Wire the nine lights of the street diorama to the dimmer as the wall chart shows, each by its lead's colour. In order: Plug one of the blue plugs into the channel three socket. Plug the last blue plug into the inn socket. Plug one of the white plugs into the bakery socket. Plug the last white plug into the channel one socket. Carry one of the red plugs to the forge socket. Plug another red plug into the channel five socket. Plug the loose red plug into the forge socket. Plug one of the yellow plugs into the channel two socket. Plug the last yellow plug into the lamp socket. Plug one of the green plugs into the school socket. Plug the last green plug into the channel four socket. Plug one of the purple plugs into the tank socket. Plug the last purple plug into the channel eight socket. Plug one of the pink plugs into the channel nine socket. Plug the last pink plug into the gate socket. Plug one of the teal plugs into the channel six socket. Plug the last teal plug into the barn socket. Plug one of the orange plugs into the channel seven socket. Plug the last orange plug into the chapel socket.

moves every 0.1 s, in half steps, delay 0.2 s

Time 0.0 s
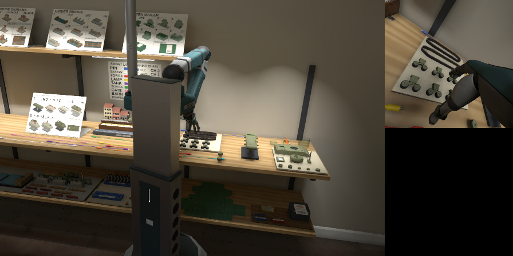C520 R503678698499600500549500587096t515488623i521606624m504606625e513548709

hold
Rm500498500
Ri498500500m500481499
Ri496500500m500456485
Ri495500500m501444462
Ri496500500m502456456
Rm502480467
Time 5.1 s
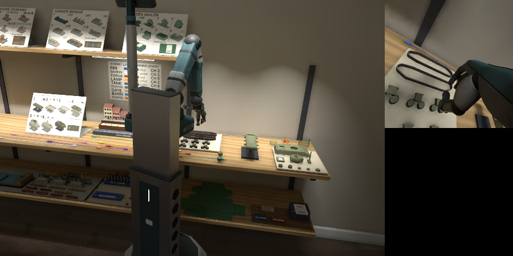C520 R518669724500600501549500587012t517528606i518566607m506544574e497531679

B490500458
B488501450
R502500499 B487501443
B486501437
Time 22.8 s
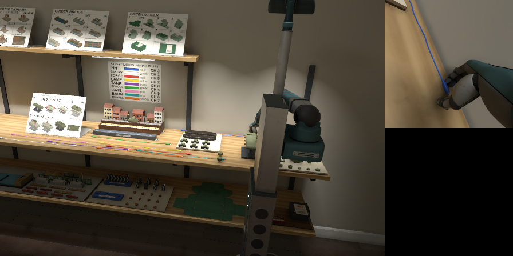C520 R619701761517598506471499596033t515523625i521571626m504571626e627598660

Rt501503499m500498499
Rt501508498i500494499m500497499
Rt501506498
Rt500506499i500494499m500498500
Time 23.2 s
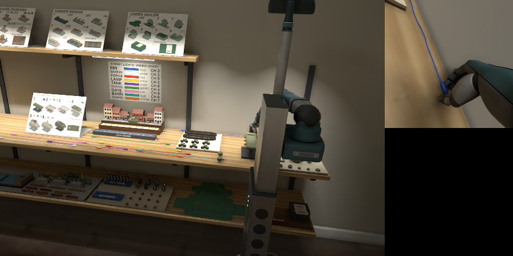C520 R619701761517598506471499596022t515528624i521566625m504565625e627598660

Ri500496499m500498499
hold
Rt500503499i500497499m500498499
Rm500498500
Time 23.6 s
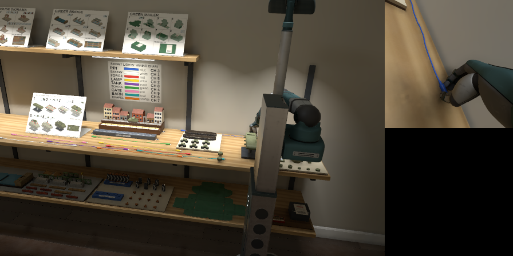C520 R619701761517598506471499596013t515534623i521561625m504563624e627598660

hold
hold
R499502487i500497500
R496502474t501502500
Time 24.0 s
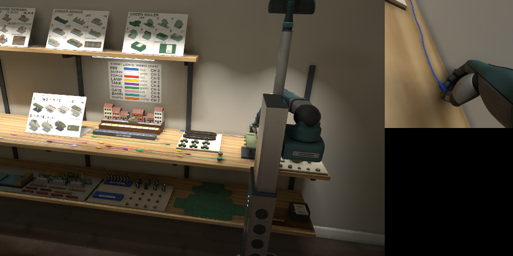C520 R619701761517598506471499596010t515536623i521561624m504561624e627598660

R493502460497498499500
R490502452497496499500i500497499m500499500
R486502463t501502500i500497499
R483502477500498500500
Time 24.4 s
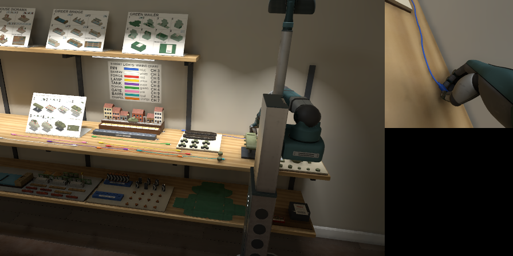C520 R618701755517598505470500595009t516536623i521560625m504560624e626590659

R487502488500498500500t501503499m500499500
hold
Rt501504499i500497500
hold
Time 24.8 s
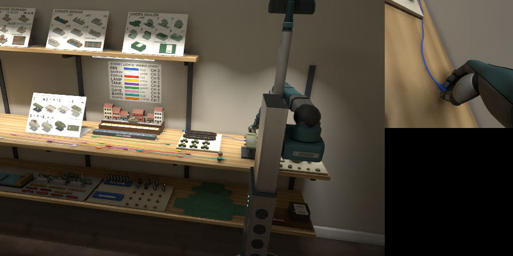C520 R616701751517598506469499595008t516536623i521559624m504559624e625587658

Rt500502500i500498500
Rt500501500i500500499
Rt500499500i500502500m500501500
Rt500497500i500504500m500504500
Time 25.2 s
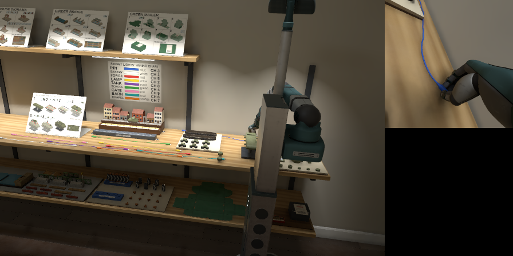C520 R615701751517598506469500595007t515536623i521559625m504559624e625587658

Rt500495500i500506500m500506500
Rt500489501i500510501m500509501
Rt500491501i500512501
Ri500512502m500505501
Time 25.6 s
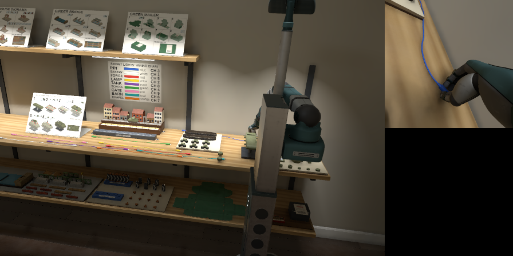C520 R615701751517598506468500595014t515533623i521561624m504563624e625588658

Rt500497500i500511501
Ri500509501
R502500499
R502488499
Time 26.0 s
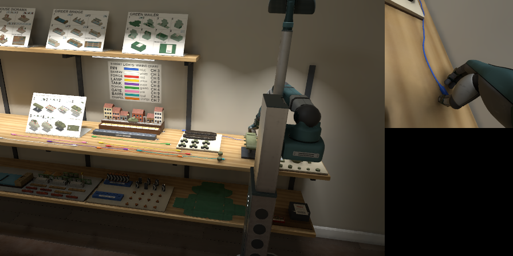C520 R615701751516598506468500595030t515525624i521571625m504569625e625587658

R501472502i500502501
R501450502i500496500
R500434500i500494500
R502424499i500494499
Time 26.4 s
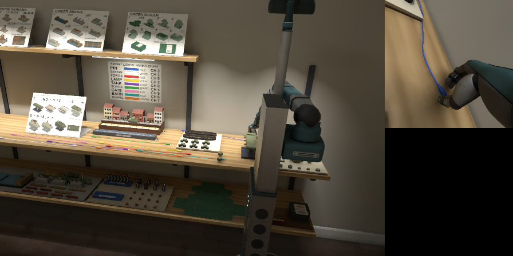C520 R615697751517598506468500595034t515524624i521577626m504570625e625583658

R500424500
R500432500i500498500
R500448500
R502472499
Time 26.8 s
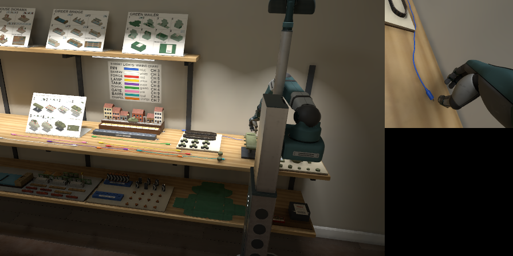C520 R615682751517598506468499595031t515524624i521570625m504570625e626571654

R500490500
hold
hold
hold
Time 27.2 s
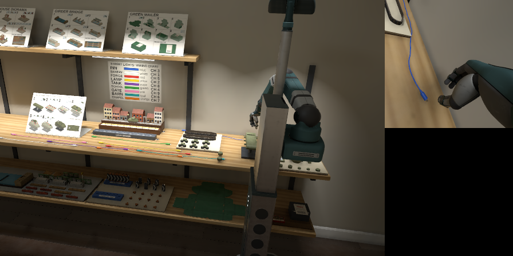C520 R615676751517598506469500595030t515524624i521570626m504570625e626568653

hold
hold
hold
hold
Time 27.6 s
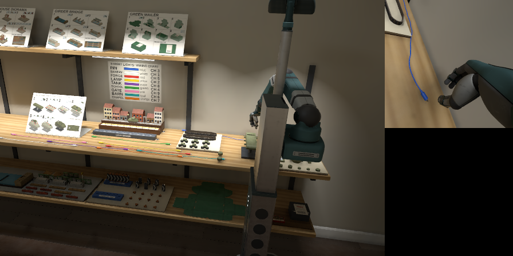C520 R615676751517598506469500595030t515524624i521570626m504570625e626568653

hold
Rt500496501i500505501m500497498
Rt500485502i498517502m501483486
Rt500474501i496527500m501477470
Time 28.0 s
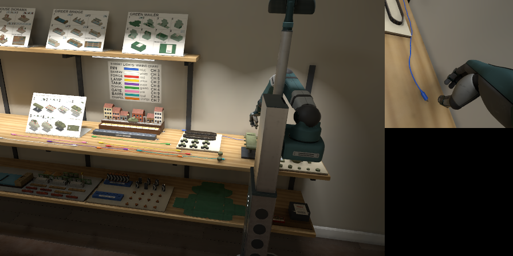C520 R615676751517598506469500595031t515524624i521571626m504569625e626569653

Rt501470499i495527498m502480460
Rt500476497i496521496m501489466
Rt500486497i498511497m501496481
hold
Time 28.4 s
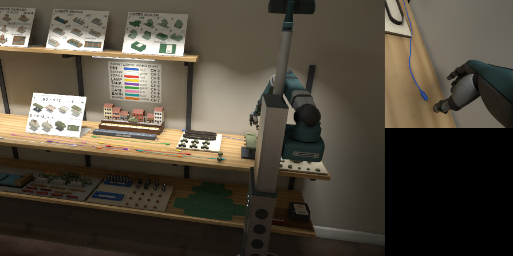C520 R615676751517598506469500595060t515497625i517598626m505545590e626568653

Rm500500495
Rt500502501i499498501
R503504497499506503500t500516501i499483500
R506510493499512509500t500516500i499483499
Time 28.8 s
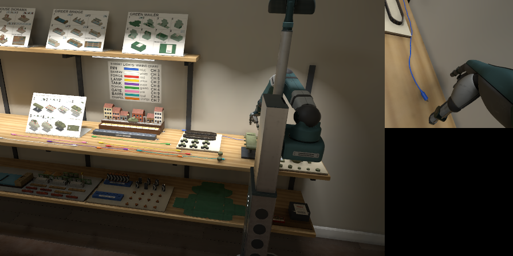C520 R615676751517598506469500595071t515488623i515606624m506544576e626568653

R509518490497522516500t500512501i500488499
R510524486497530520500t501506501i501490488
R513532482497536525500t501501499i502488484
R516538479498540529500t500499497
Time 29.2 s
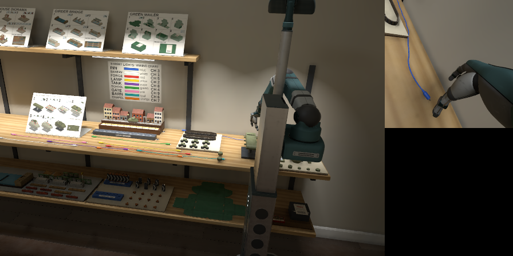C520 R616679749509600503480499598047t514504627i515589624m506544575e627569654

R516548479499538526500t500502494i501491492
R511556485499530520500t500509488i500491498
R507558489499518513500t501512483i500495500
R503550497t501511486i501495500
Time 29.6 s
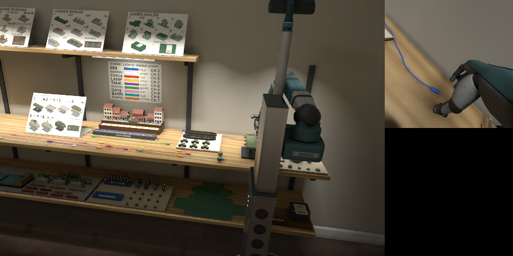C520 R619688745490599501507499600038t515505622i517574608m506544575e629574655

R502532499t501509492i501496500
R502514499t501509497
Rt500504500i500499500
R501500497500500500500t500502499i500498499m500500498
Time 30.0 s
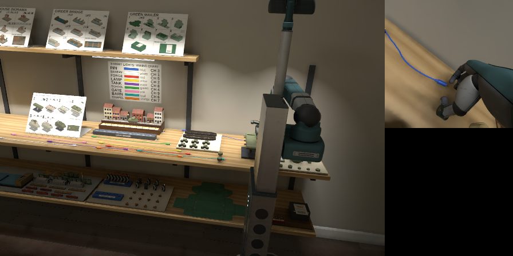C520 R619697745486599502513500599021t517519607i518568608m506544575e629579657

Rt500502500i499499500m500500499
Rt501504500i500499500
Rm500500501
R497500503501498497500t500501500i500499500
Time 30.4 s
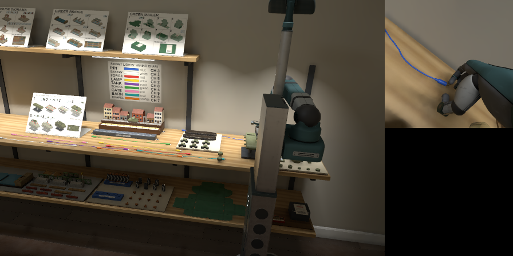C520 R619698744486599502513500599016t517524606i517566607m506544573e629579657

R495502510500492494500t500502499i501497499m500500498
R492506518500484489500t500500499i500499500m501500500
R488508526501478485500t500502500i500501500m500500501
R487514527501478485500
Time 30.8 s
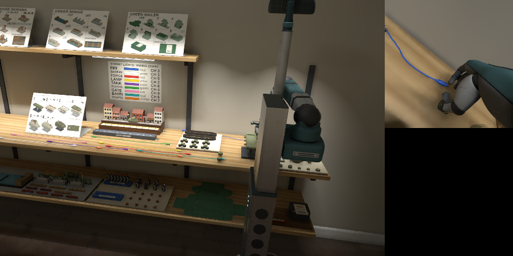C520 R619698746489599501509500600012t517527606i518565607m506543573e628581657

R489526521499482487500
R492532514499488492500i500499500
R496528506500494496500t500502499i500497499m500500498
R500518500t500501500i500499500m500500499
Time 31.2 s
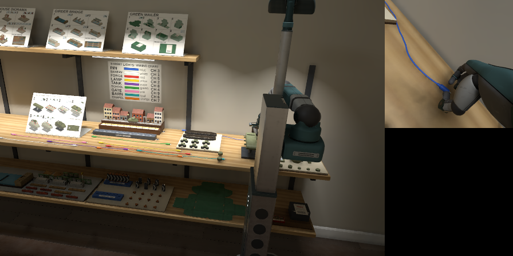C520 R617702751499600500494500600012t517528606i518566607m506543575e627590659

Rt500503499i500498499m500500499
Rt501500500i500500501m500500501
Rt500502499i500498499m500500499
Rt500503501i500496501m500500501
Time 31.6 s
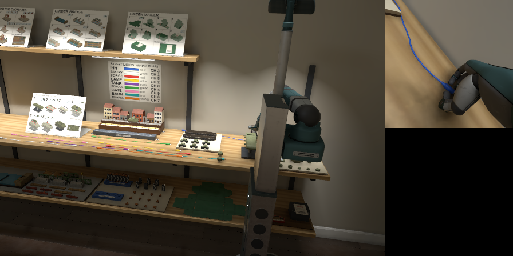C520 R616706751500600500492500600008t517530606i518564607m506543573e627592659

Rt500504501
R500500500i500496501
Rt500503500i501495500
Ri501495500
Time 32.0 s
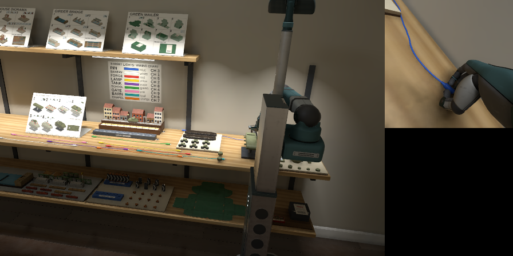C520 R616706751500600500493500600003t518533607i518560608m506543574e627592659

Rt500501500i501494500
Rt500499499i500499499
Rt500501498i500498497m500500497
hold
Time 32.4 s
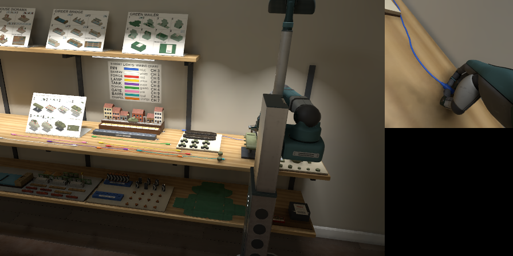C520 R616705751500600500493500600002t517533607i519557609m506543574e627592659

Rt501505498i501496498m500500497
Rm500500497
Rm500500497
Ri500497499m500500497
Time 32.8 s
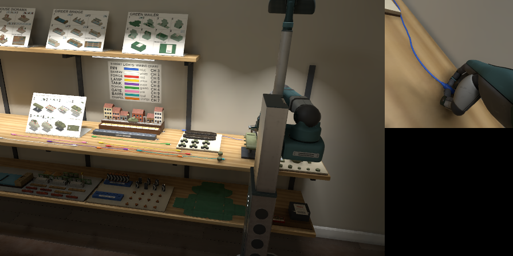C520 R616706751500600500493500600001t518534606i519557607m506543571e627592659

R500496500t500506498i500495498m500500497
R500488500t501509496i501492496m500500497
R500476500t501510495i502491495m500500497
R500466500i502490495m500500497
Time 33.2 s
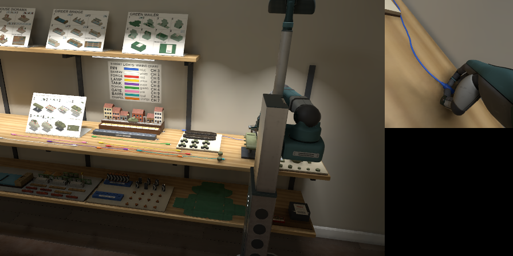C520 R616704751500600500493500600000t518535606i518557608m506543566e627591659

R503456497m500501498
R505448496m500501498
R507438497500502500500
R509428496
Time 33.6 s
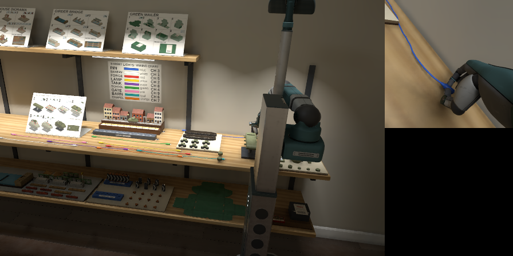C520 R617696751500600500493500600000t518536606i519556608m506544564e627583658

R509418496
R509408495498502501500
R511398494
R513388495500502500500
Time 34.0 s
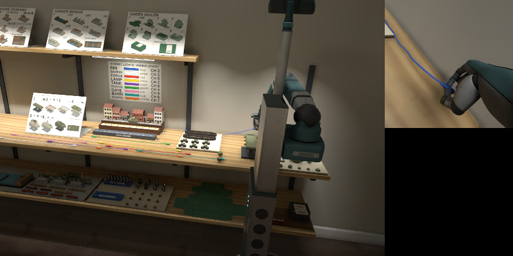C520 R619679750500600500494500600000t518536606i519556608m506544563e628569654

R515382494500502500500
R514376492500502500500
R514372492500502500500
R515370494500502500500
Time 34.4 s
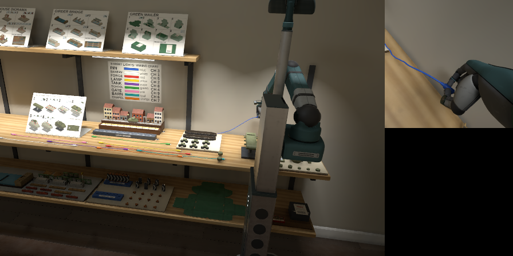C520 R622654749500600501496499600000t518536606i519556608m506544563e630553646

R517370494500502500500
R514370492500502500500
R512370493502502499500
R513370495503502501500
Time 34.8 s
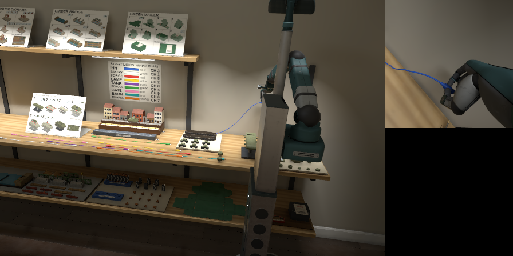C520 R625626747500600502497498600000t518536606i519557608m506544563e632541636

R511370496504502500500
R511370496506502500500
R511370494509502501500
R509370495513502499500
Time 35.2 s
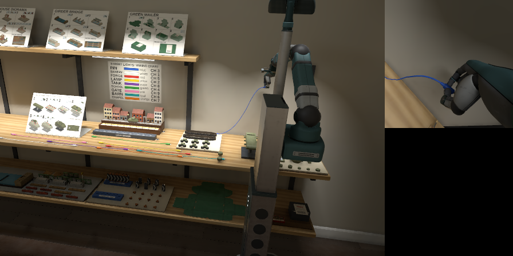C520 R628595746500600506499494600000t518536606i519557608m506544563e632533627

R507370495515500501500
R505370496517500500500
R506370493519500499500
R510372488522502500500
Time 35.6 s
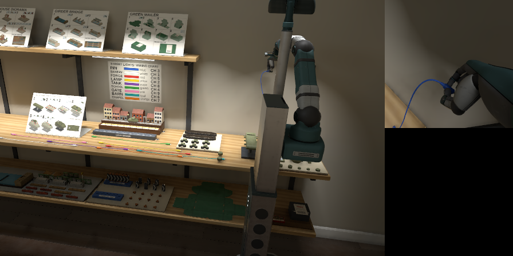C520 R629571746500599516500484599000t518536606i519557608m506544563e633528620

R515378477520504501500
R521390464513504499500
R525402454508504499500t501509496i502490493m500501499
R528418444504504500500
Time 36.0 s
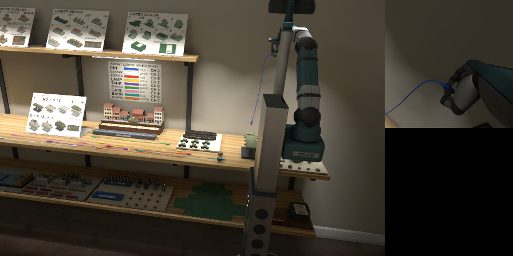C520 R632545742500596529502471596000t518536606i519557608m506544563e634524613

R528428438502506499500
R528434434500506500500
R531440428496506500500
R528456434492506501500
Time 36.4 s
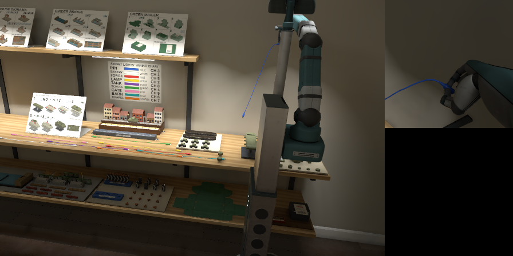C520 R638529729502595532505468595000t518536606i518556608m506545562e635519602

R517476461
hold
R503500501
hold
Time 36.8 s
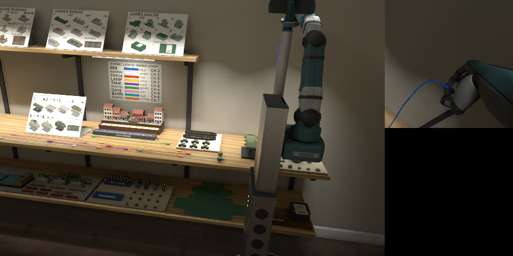C520 R641522720502596528508472596000t518536606i518556608m506545562e635518597

R501500497500500500500
hold
hold
hold
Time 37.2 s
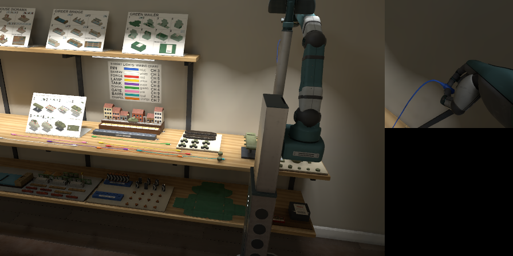C520 R642523720502596528508472596000t518536606i519556608m506545562e635518597

hold
R499498498
hold
hold
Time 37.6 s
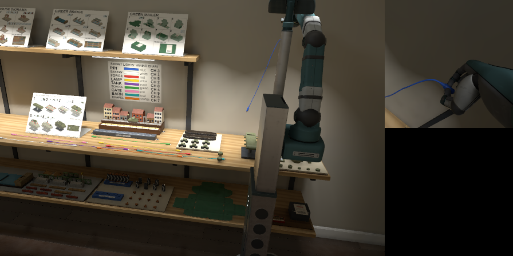C520 R642523720502596528508472596000t518536606i519556608m506545562e635518597

hold
hold
hold
hold
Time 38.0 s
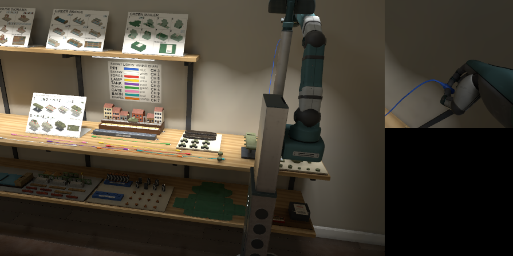C520 R642523720502596528508472596000t518536606i519556608m506545562e635518597

hold
hold
hold
hold
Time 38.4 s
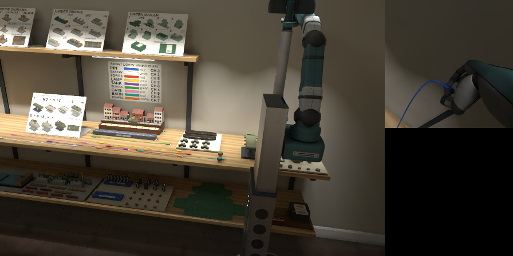C520 R642523720502596528508472596000t518536606i519556608m506545562e635518597

hold
hold
hold
hold
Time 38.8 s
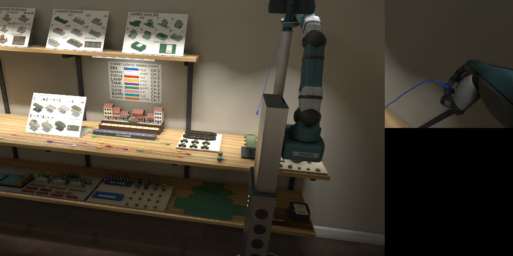C520 R642523720502596528508472596000t518536606i519556608m506545562e635518597

Ri502489493
hold
hold
Rt502508497
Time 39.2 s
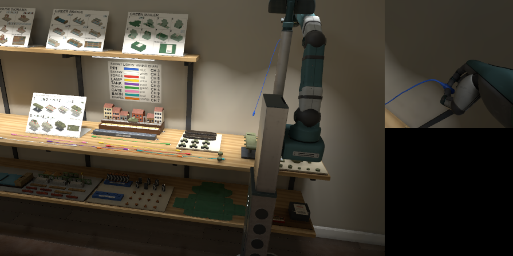C520 R642523720502596528508472596000t518536606i518556608m506545562e635518597

hold
hold
hold
hold
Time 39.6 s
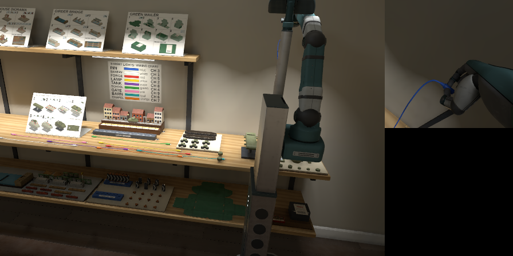C520 R642523720502596528508472596001t519535606i519556608m506545562e635518597

hold
hold
hold
hold
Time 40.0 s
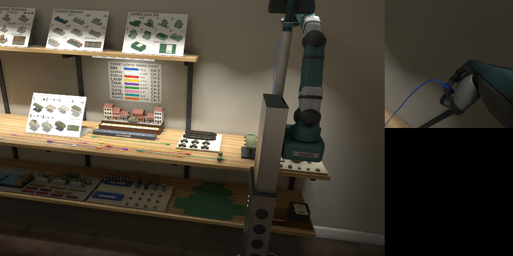C520 R642523720502596528508472596001t519535606i519556608m506545562e635518597

hold
hold
hold
hold
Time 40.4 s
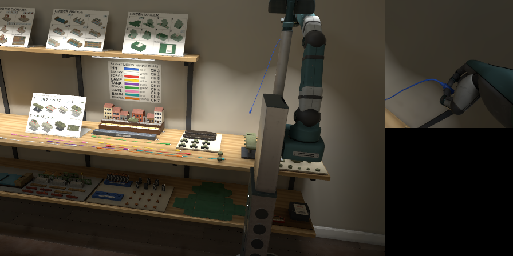C520 R642523720502596528508472596001t519535606i519556608m506545562e635518597

hold
hold
hold
hold
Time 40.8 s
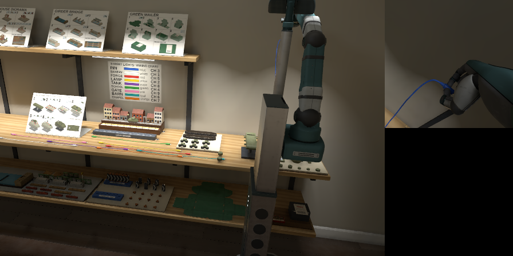C520 R642523720502596528508472596001t519535606i519556608m506545562e635518597

hold
hold
hold
hold
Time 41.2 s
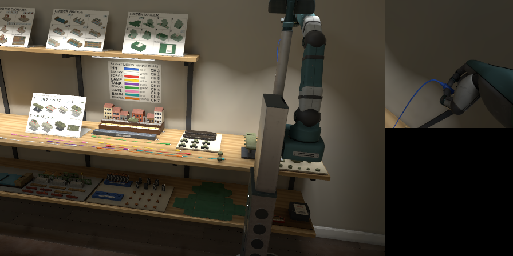C520 R642523720502596528508472596001t519535606i519556608m506545562e635518597

hold
hold
hold
hold
